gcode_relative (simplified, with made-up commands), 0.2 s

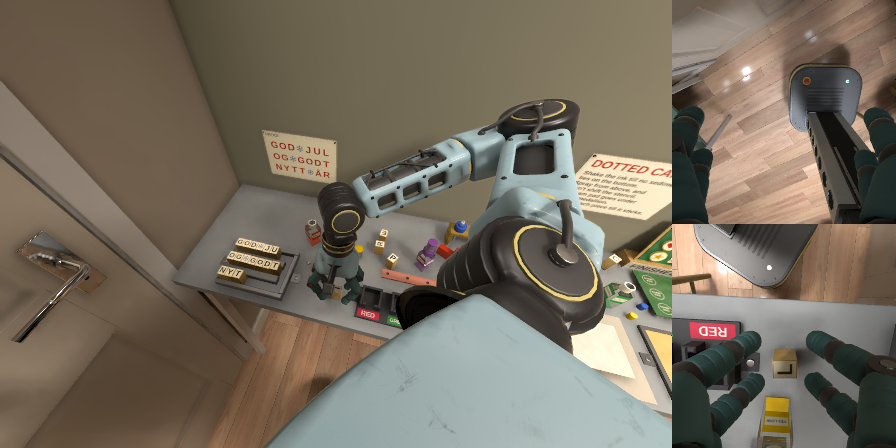R 281 -232 72, -9 14 -99, 83 55 0, 32, tips 19 -24 131, 19 24 131, -19 24 131, -19 -23 131. L 282 258 297, 0 0 -100, 0 -100 0, 112, tips 19 66 131, 19 -66 131, -19 -66 131, -19 66 131. Base. Head -46 50. Camera 106 -55 592, 45 -46 -77, -71 -70 0

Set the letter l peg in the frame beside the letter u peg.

T1 G91 G1 X-0.1 Y0.6 Z-1.9 A0.0 B0.0 C0.0 S31.6
T2 G91 G1 X-0.3 Y0.0 Z0.1
